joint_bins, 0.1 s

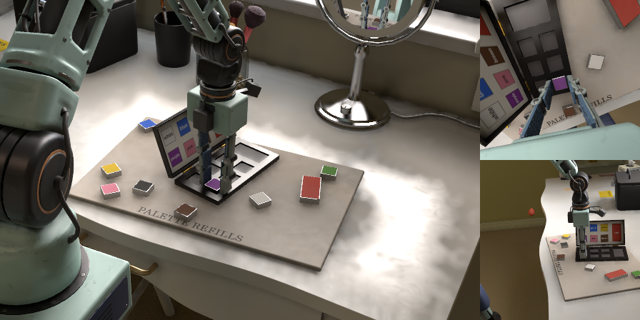R joints -7 45 -13 101 15 35 -2, 534 -25 44, 0 -1 -100, -22 -98 1, 35. Torso joints 438. Base. Camera -464 -467 812, 77 31 -55, 39 -92 5

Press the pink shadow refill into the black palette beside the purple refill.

127 125 127 129 127 130 129 84 128 128 128 128
